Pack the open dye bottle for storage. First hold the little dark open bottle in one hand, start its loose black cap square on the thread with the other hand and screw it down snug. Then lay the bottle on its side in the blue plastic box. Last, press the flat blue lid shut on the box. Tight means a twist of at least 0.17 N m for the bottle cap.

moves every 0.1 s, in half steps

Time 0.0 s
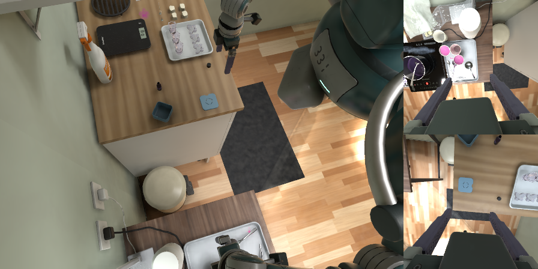C569 R527680384500600500473500596080e564621426 L521666234500600500473500596080e577605233

R500500500500500500487 L500500500500500500494
R486496501498496503500 L495498518501502503500
R461488504495490509478 L487494543502506505487
R434478507492484514500 L480490573503514511500
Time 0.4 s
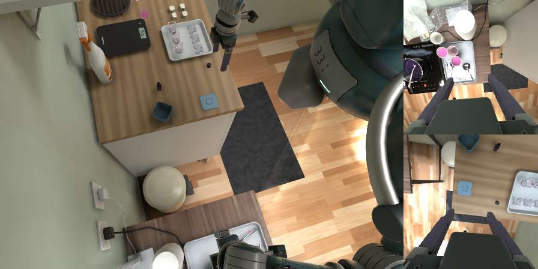C569 R524679384497600498470501595069e563620426 L520665237498600500475499597073e576606233

R416474511491482516482 L474488593505520516487
R408470513490480517500 L472490604506524522500
R405468511490480517492 L475490607508526523494
R405468511490480517500 L477492606508528523500
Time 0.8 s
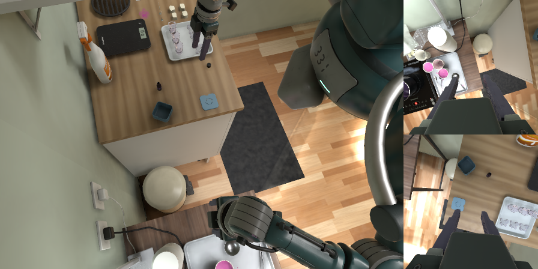C569 R503672387486598490455503589044e558618426 L514663260483598506493493600054e576608234

R405468511492482518500 L477492604508528523494
R404468513492482518500 L478494605507530524500
R405468511492482518500 L481494604507530524495
R407470510490482517500 L482494602509528525500e486514517
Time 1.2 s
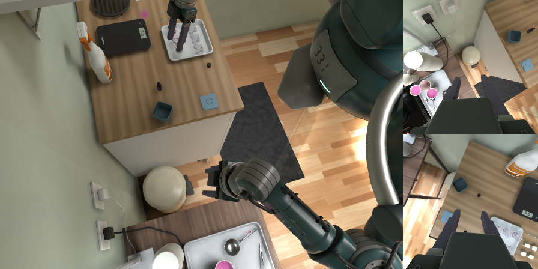C569 R484665390476595481444502583044e550617423 L510662281469594515515489598043e573612238

R413472509491482516500 L484494599508526523497e485514519
R427476508494484515500 L486494586507524520500
R444482506495488513500 L490496568506520517500
R467490502498492508500 L496498541503512511500
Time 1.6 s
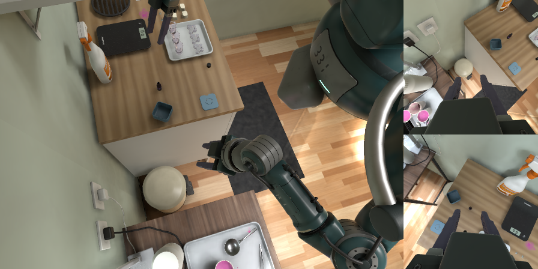C569 R471661391470592474436501577044e543616418 L508661296460589524530488595040e570615242

L498500520
L500500504502502501500
hold
hold
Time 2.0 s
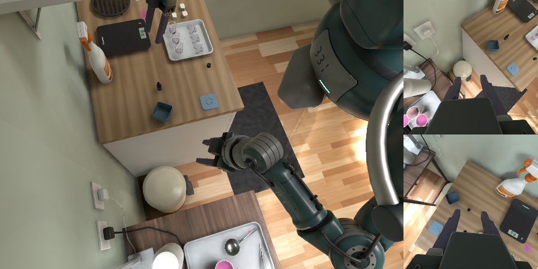C569 R469661391469591474434500576044e542615417 L508661299459587526533488593040e570616243

hold
R500506500 L500506500
R500516500e501516498 L500514500e499514502
R500526500e500528500 L500526500e497526501
R500534500e500538500 L500534500e497536501
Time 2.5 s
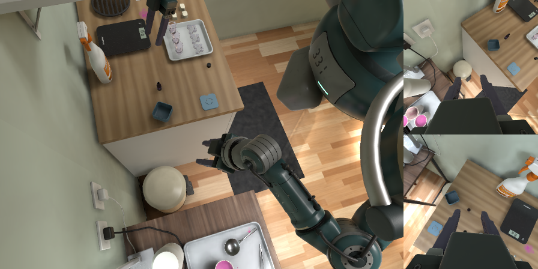C569 R469664391469592474435500576044e542618417 L508664299459588526533488593040e570619243

R500540500e502542501 L500542500e499542502
R500552500e503548499 L500550500e501548503
R500556500e503550499 L500556500e501550503
R500552500e503548499 L500552500e501548503
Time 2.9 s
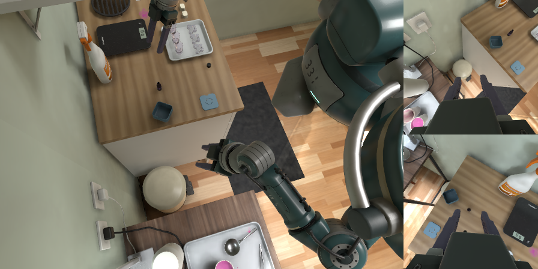C569 R469674391469591474435500576044e542628416 L508674299459588526533488594040e570628243

R500546500e502544501 L500548500e500544500
R499544502e502544501 L500544500e500544500
R499546502e502546501 L500544500e500544500
R500542500e500544500 L500542500e499544502
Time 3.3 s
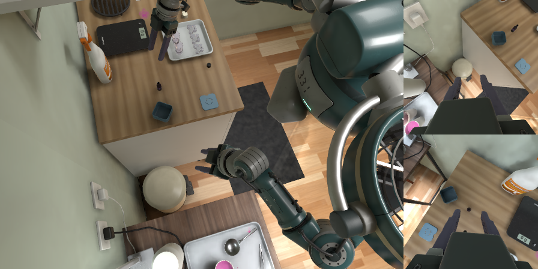C569 R469682391469591474435500576044e542637416 L508682299459587526533488594040e570637243

R500544500e502544501 L500542500e499544502
R500542500e500544500 L500542500e500542500
R500544500e502544501 L500544500e500542500
R500542500e500544500 L500544500e500542500
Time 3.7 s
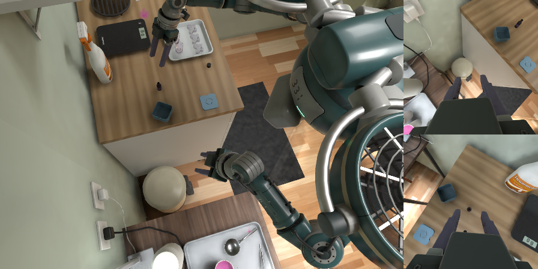C569 R469692391469591474435500576044e542646416 L508692299459587526533487593040e570646243

R500542500e500544500 L500542500e500544500
R500542500e500544500 L500542500e500544500
R500544500e502544501 L500544500e499544502
R500542500e502542501 L500542500e500542500
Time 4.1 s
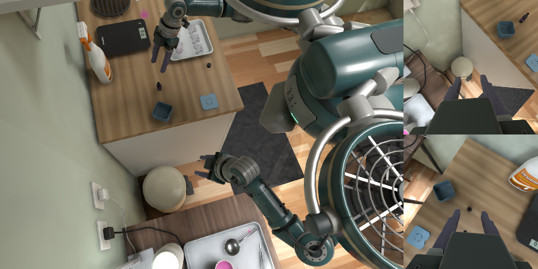C569 R469701391469591474435500576044e542655416 L508701299459587526533488594040e570655243

R500542500e500542500 L500542500e500542500
R500542500e500542500 L500542500e500542500
R500544500e500544500 L500544500e500544500
R500544500e500544500 L500544500e500544500
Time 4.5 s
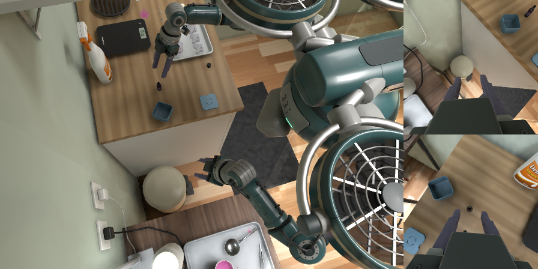C569 R469710391469591474435500576044e542664416 L508710299459587526533488593040e570664243

R500542500e500544500 L500542500e500544500
R500542500e500544500 L500544500e500544500
R500542500e500544500 L500544500e500542500
R500540500e499542502 L500540500e498540499
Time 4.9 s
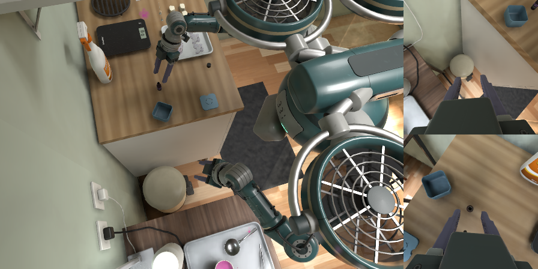C569 R469717391469591474435500576044e542672416 L508718299459587526533487593040e570673243

R500532500e499540502 L500530500e497538498
R500520500e499528502 L500520500e497528501
R500510500
hold
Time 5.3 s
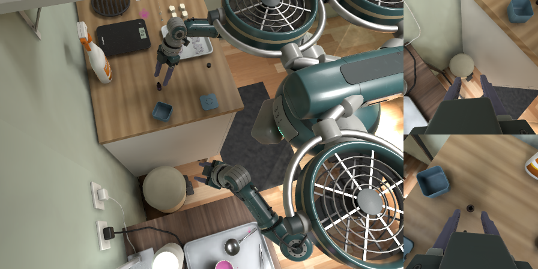C569 R470723391469591474435500576044e542678417 L508723299459587526533488593040e570678243

hold
R500502500
hold
L500502500
R498506499
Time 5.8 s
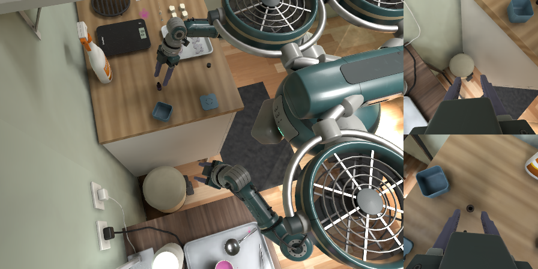C569 R469723391469592474435500576044e542678417 L508723299459587526533487593040e570678243

R494518494
R491528491
R491534488
R491534488499502502500
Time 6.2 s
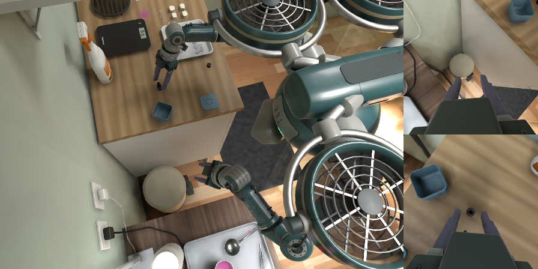C569 R468729389470592474435500576044e541680414 L508723299459587526533488594040e570678243

R490532490
R492528493
hold
R498504499
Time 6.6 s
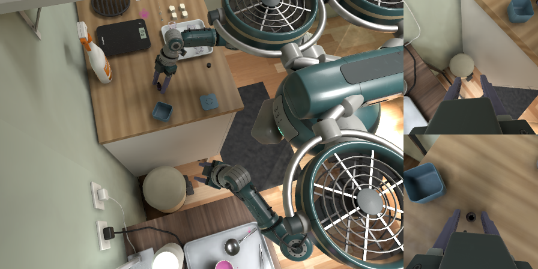C569 R466733388469591474435500576044e540682412 L508723299459587526533488593040e570678243

R500500500500500500500
R500500500500500500460
R500500500500500500460
R500500500500500500460
hold
R500500500500500500466
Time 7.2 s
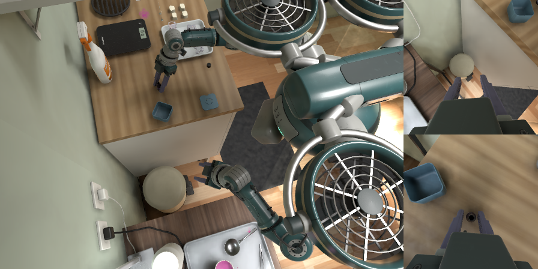C569 R466733388469591473435500576025e540682412 L508723299459587526533488593040e570678243

hold
hold
hold
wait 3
Le493480492
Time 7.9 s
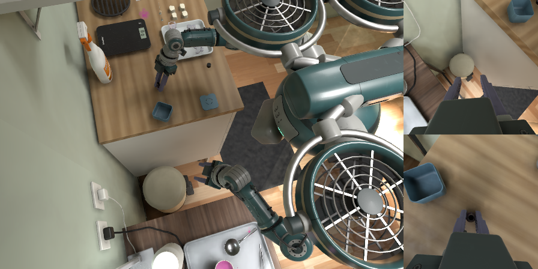C569 R466733388469591473435500576018e540682412 L508723299459587526533488593040e570678243

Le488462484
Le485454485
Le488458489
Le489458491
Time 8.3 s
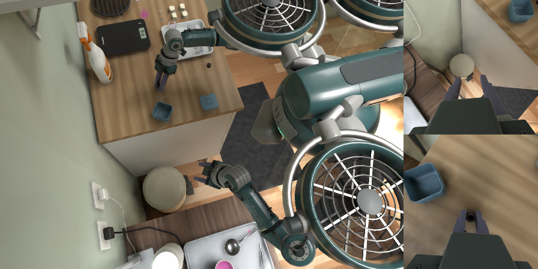C569 R466733388469591473435500576018e540682412 L508723299459587526533488594040e567670240

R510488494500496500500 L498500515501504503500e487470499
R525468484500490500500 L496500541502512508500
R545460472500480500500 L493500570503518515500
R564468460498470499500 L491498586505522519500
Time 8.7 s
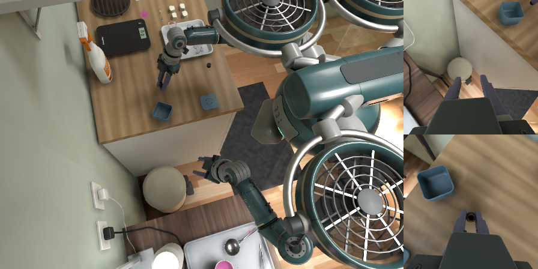C569 R470729386469591472432499573018e543681415 L507723304457586529538488592040e564668242

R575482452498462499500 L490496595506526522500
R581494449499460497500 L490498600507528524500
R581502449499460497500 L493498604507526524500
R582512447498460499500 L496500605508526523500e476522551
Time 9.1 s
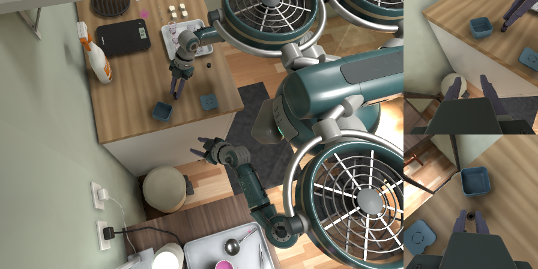C569 R486726375479591465414499551019e548681420 L505723326450576542558493581040e560674251

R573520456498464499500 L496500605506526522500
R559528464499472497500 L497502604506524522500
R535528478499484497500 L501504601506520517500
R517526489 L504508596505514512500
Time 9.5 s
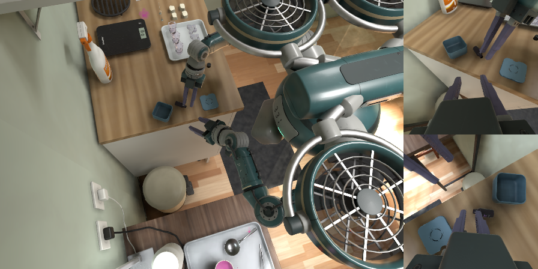C569 R498731368486591462406500533016e552683421 L505723348448567554571498570040e556678264

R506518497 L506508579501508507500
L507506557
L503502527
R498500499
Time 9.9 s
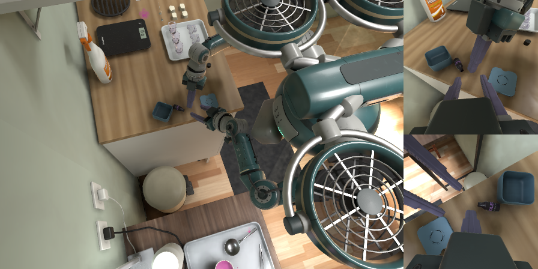C569 R499733367487591461406500533000e553683421 L506725360448565556574500568040e554681274

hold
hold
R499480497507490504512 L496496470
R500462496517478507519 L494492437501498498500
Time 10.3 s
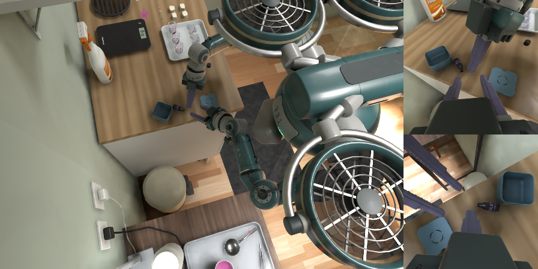C569 R499732367487592462405499531000e552683421 L506724358448565556573500568040e555681272

R498464495529464514500 L492490407499490493500
R497478496537456516525 L498494401496484486500
R497488496540450518500 L499496410495482484500
R496492495540448518516 L500498434496486486500
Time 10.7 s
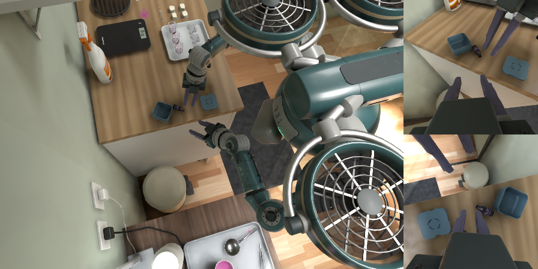C569 R498726366485597481401485501024e544681417 L505723339448569550567496574040e557678258

R496494495542448519500 L502500464
R495496497542450519503
R493498496540450518500
R493498496540448518500
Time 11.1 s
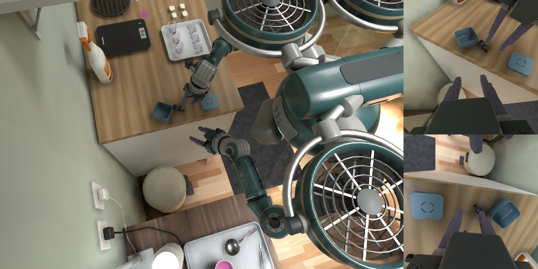C569 R497725365475597503411478460034e538681411 L505723335449571548564495576040e558676256

R491498495542448519500
R491500495540450518500
R490502494540450518500 L498500499
R490502494540450518500
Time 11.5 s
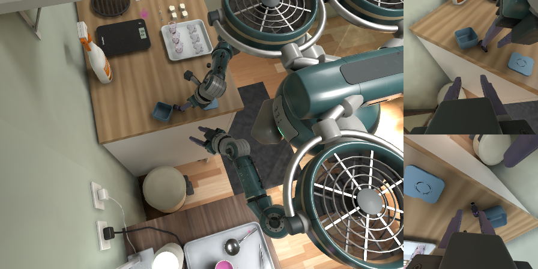C569 R495725365459589519434486426034e535681406 L505723335449572548564495576040e558676256

R487504495539450517500
R488508498535456515500
R491506500522474510500
hold
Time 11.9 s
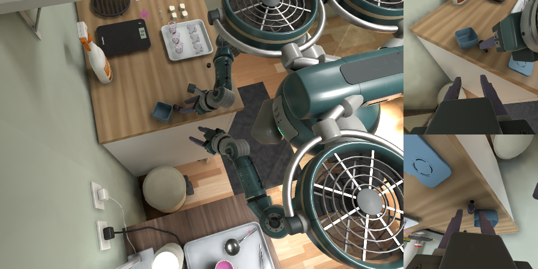C569 R493726364445580525459499409034e534681404 L505723335449571548564495576040e558676256

R498500499
hold
hold
R494512503
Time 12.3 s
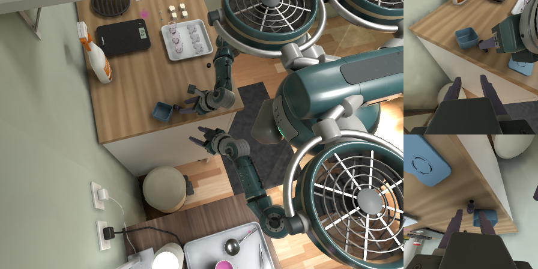C569 R493727364444579525460500408034e534681404 L505723335449571548564495576040e558676256

R487522507
R483528511
R483526509
R483526509
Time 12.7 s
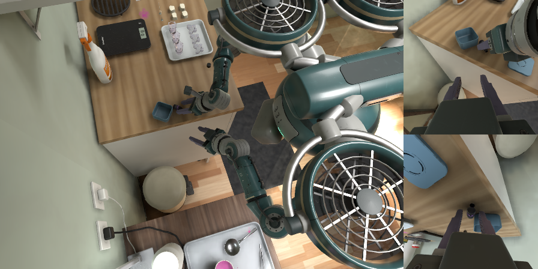C569 R489732365444579525460500408034e535682405 L505723335449571548564495576040e558676256

R484524507
R491514504
hold
R500500500
R500500500499500502466
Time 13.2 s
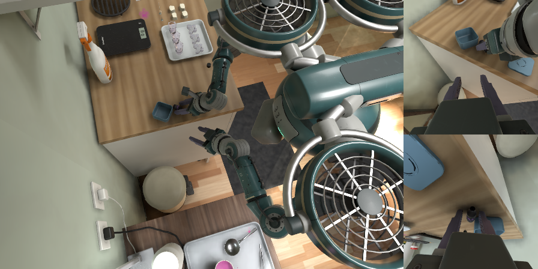C569 R488735366444579525460500408034e535682405 L505723335449571548564495576040e558676256

hold
hold
hold
hold
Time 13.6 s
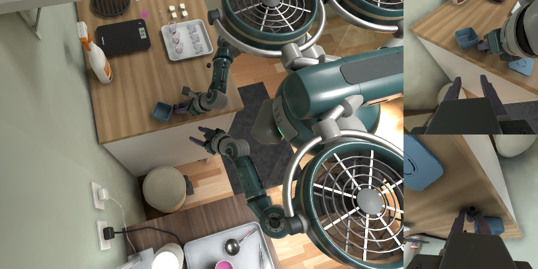C569 R488735366443579525460499408019e535682405 L505723335449571548564495576040e558676256

hold
hold
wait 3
R513482498489506491500
R523466497476514485500
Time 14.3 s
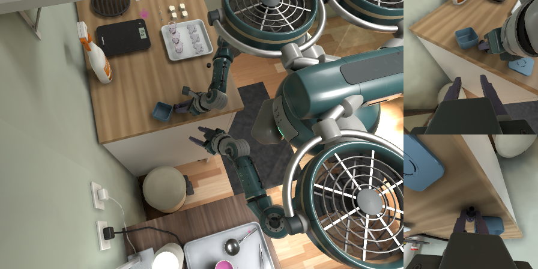C569 R488734366444579524460499409017e535682406 L505723335449571548564495576040e558676256

R525466500465524476500
R522478501456530471500
R521488500453534469500 L500500500500498500500
R518492501451534468500
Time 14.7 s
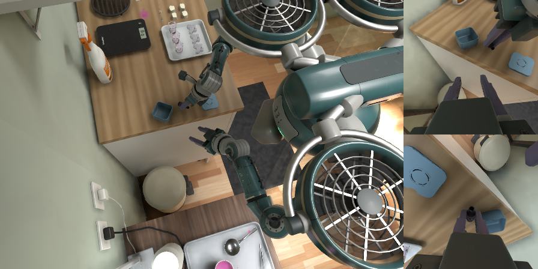C569 R493728366464593507440483422017e537677413 L505723335449571548564495577040e558677256

R515494502451534468500
R515494502450532467500
R513496501450532467500
R512496500451532468500
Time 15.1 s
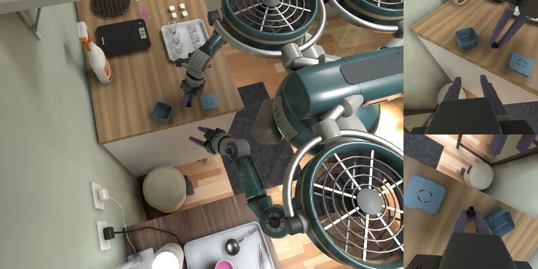C569 R496727366482597483422475442017e542673421 L505723335449571547564495577040e558677256

R510496499451534468500
R509496500451534468500
R509498500451534468500
R508500502451532468500
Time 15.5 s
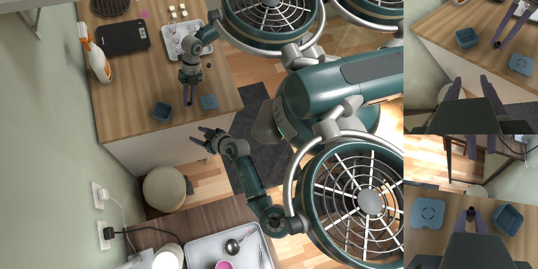C569 R498727366496586449405481475017e548671426 L505723335449571547564495577040e558677256

R505502503451532468500
R503506504452532471500
R503516504463526477500
R503524504475518484500
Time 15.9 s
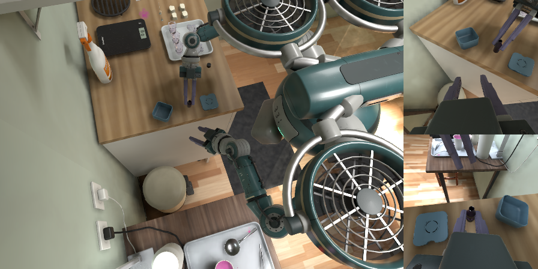C569 R499728367498566425400497500017e552674426 L505723335449571547564495577040e558677256

R502518501
R502508501497502498500
hold
hold
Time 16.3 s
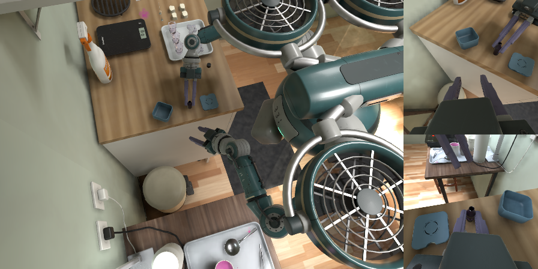C569 R499730368497562422400500503017e553677426 L505723335449571547564495577040e558677256

hold
R500504500
R500506500498500499521
hold
hold
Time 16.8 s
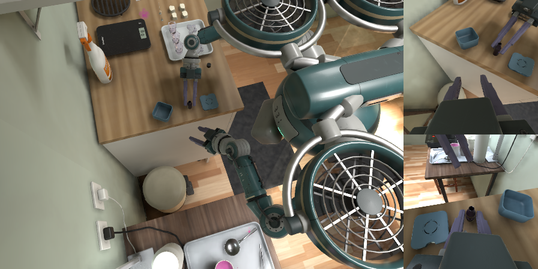C569 R499731368498561421400501503028e553677425 L505723335449571547564495577040e558677256

hold
hold
hold
hold
Re505510496
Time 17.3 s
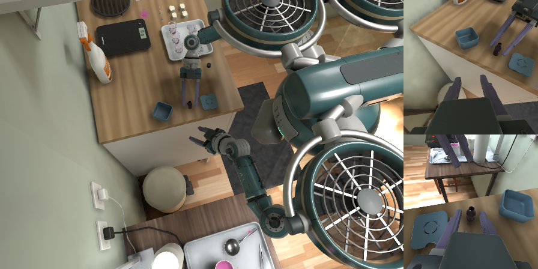C569 R499731368498561421400501503038e553677425 L505723335449571547564495577040e558677256

Re507520492
Re509524489 Le497494498
Re507526488
R500492512e511518492
